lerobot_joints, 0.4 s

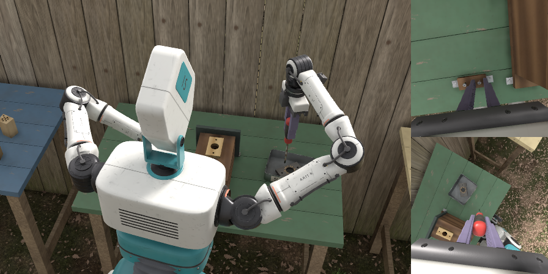R joints 128 50 -101 92 -65 108 -75, 440 -290 363, 0 -1 -100, -89 -46 0, 29. L joints 98 37 -120 126 -101 65 98, 329 138 33, 0 -1 -100, 14 -99 1, 24. Torso joints 330. Base. Camera -804 -384 1489, 69 21 -69, 30 -95 0
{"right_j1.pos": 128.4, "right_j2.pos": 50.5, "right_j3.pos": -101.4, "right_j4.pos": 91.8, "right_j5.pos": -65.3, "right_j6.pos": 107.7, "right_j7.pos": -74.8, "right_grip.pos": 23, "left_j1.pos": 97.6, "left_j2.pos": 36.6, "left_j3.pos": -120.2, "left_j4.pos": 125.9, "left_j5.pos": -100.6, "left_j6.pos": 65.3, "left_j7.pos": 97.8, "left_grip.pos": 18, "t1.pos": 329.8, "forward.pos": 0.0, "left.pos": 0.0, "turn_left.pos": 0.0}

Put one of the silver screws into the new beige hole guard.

{"right_j1.pos": 128.4, "right_j2.pos": 50.5, "right_j3.pos": -101.4, "right_j4.pos": 91.8, "right_j5.pos": -65.3, "right_j6.pos": 107.7, "right_j7.pos": -74.8, "right_grip.pos": 0, "left_j1.pos": 97.6, "left_j2.pos": 36.6, "left_j3.pos": -120.2, "left_j4.pos": 125.9, "left_j5.pos": -100.6, "left_j6.pos": 65.3, "left_j7.pos": 97.8, "left_grip.pos": 0, "t1.pos": 329.8, "forward.pos": 0.0, "left.pos": 0.0, "turn_left.pos": 0.0}
